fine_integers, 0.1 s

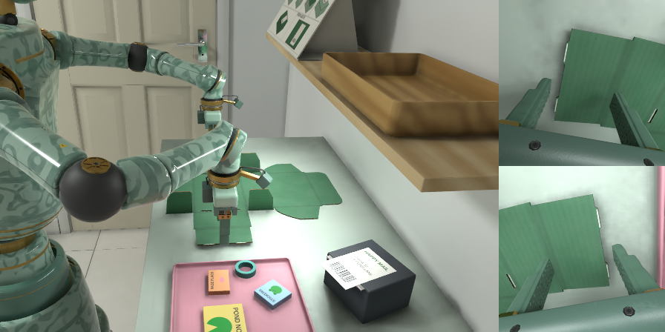R 519 -272 837, 1 9 -100, -11 -99 -9, 70. L 568 176 838, -1 -8 -100, -11 -99 8, 70. Base. Camera 373 -1041 1366, 23 87 -43, 97 -24 3
51899,-27186,83704,-30446,1645,-13,6967,56815,17582,83753,30582,-1621,-17,6985,0,0,0

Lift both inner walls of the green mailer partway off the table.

52007,-27276,81899,-30181,1614,-37,6967,56940,17698,81961,30354,-1597,-34,6985,-2,-11,0
